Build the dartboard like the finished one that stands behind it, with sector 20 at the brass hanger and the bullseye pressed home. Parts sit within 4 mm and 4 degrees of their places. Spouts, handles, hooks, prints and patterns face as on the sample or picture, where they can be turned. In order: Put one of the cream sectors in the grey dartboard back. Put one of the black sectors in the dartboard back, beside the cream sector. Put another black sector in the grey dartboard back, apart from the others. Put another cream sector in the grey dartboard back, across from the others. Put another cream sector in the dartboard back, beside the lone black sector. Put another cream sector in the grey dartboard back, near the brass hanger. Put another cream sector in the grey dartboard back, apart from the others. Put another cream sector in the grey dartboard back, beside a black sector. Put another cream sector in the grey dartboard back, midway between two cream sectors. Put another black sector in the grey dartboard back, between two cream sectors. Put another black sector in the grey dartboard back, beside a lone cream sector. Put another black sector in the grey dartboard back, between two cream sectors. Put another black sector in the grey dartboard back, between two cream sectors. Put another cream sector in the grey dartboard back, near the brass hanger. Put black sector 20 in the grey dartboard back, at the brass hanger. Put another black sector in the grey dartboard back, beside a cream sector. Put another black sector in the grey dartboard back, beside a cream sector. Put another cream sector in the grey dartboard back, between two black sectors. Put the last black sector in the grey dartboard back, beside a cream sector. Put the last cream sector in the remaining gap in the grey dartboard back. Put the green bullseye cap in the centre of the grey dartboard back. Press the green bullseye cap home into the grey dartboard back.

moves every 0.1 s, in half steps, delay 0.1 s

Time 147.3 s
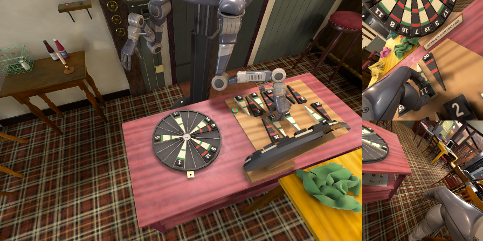C554 R426674486500600500449500414096t515488623i521606624m504606625r487607622l472604602e452685551 L629709401500600500470500595021t515472624i523437626m506436625r490460562l479460556e557684449

L498466502500502500500
L496458500500504500500r500499497l500499498
L490456499500508500500
L484464498500512500500
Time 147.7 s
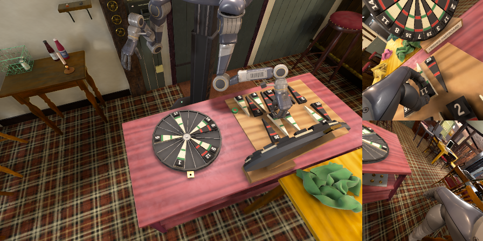C554 R426674486500600500449500414096t515488623i521606624m504606625r487607622l472604602e452685551 L629702401500600500471500596021t515472624i523437626m507436625r490460559l479460554e559682446

L475472493500518500500r500499498l500499498
L467478490498524500500
L460484488498530500500
L454494487500534500500r499499499e494500497
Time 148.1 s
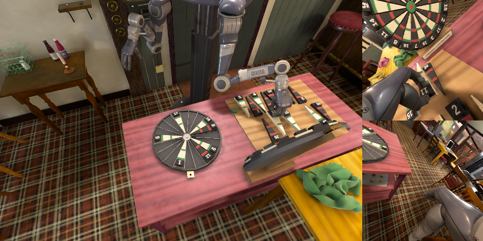C554 R426674486500600500449500414096t515488623i521606624m504606625r487607622l472604602e452686551 L623695399500600500485500599021t515472624i523437626m507436625r490459557l478458552e559681444

L450498486500536500500
L448498484500536500500
L448498486500536502500
L448500486500536502500
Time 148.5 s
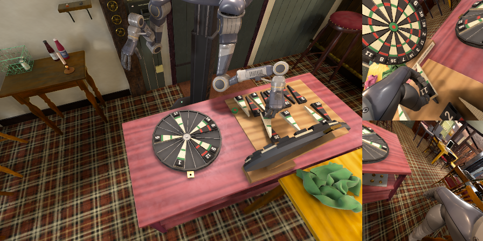C554 R426674486500600500449500414096t515488623i521606624m504606625r487607622l472604602e451686551 L612695396501600500512500599021t515472624i523437626m507436625r490458556l478458551e558682444

L450498486500538500500
L450498486500538500500
L448498484498536500500
L448500484498536500500
